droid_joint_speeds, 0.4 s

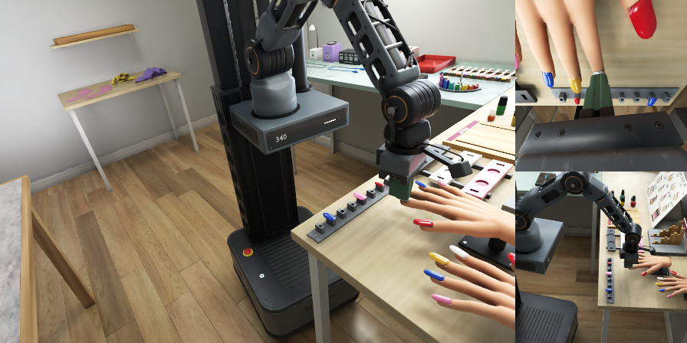R joints -4 44 97 0 40 -18, 542 34 874, -1 0 -100, 37 -93 0, 0. Torso joints 531. Base. Camera 913 -390 1271, -81 28 -51, 41 90 -15

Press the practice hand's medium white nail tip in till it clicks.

[0.00, 0.08, 0.00, 0.00, -0.07, 0.00, 1.00, -0.001, 0.000, 0.000, 0.000]
